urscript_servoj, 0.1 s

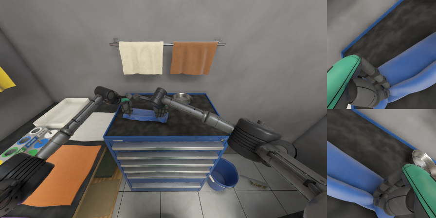R joints 69 10 -73 74 31 -77 71, 594 35 152, 2 8 -100, 99 -15 1, 0, tips 16 40 125, 22 52 126, 5 50 125, -13 47 122, -28 49 109. L joints 47 33 -34 82 43 -69 17, 617 206 151, 0 -9 -100, -99 16 -1, 0, tips 16 -38 125, 22 -52 126, 5 -51 125, -12 -47 122, -27 -49 109. Torso joints 360. Base. Head 0 36. Camera 101 0 579, 79 0 -61, 0 -100 0
servoj([1.2028, 0.1829, -1.2722, 1.2909, 0.5475, -1.3466, 1.2440]) # right
rq_move(255) # right
set_thumb([0.016, 0.040, 0.125]) # right
set_index([0.022, 0.052, 0.126]) # right
set_middle([0.005, 0.050, 0.125]) # right
set_ring([-0.013, 0.047, 0.122]) # right
set_little([-0.028, 0.049, 0.109]) # right
servoj([0.8173, 0.5742, -0.6008, 1.4309, 0.7465, -1.2024, 0.2902]) # left
rq_move(255) # left
set_thumb([0.016, -0.038, 0.125]) # left
set_index([0.022, -0.052, 0.126]) # left
set_middle([0.005, -0.051, 0.125]) # left
set_ring([-0.012, -0.047, 0.122]) # left
set_little([-0.027, -0.049, 0.109]) # left
set_torso([0.360])
set_base([0.000, 0.000, 0.0000])
set_head([-0.0011, 0.6294])

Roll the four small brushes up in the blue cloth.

servoj([1.1924, 0.2015, -1.2711, 1.3315, 0.5540, -1.3571, 1.2397]) # right
set_thumb([0.018, 0.063, 0.115]) # right
set_index([0.020, 0.039, 0.120]) # right
set_middle([0.005, 0.045, 0.122]) # right
servoj([0.7881, 0.5950, -0.5957, 1.4867, 0.7402, -1.2221, 0.3248]) # left
set_thumb([0.018, -0.062, 0.114]) # left
set_index([0.020, -0.039, 0.120]) # left
set_middle([0.005, -0.045, 0.122]) # left
set_ring([-0.012, -0.048, 0.122]) # left
set_base([0.000, 0.000, -0.0001])
set_head([-0.0031, 0.6291])
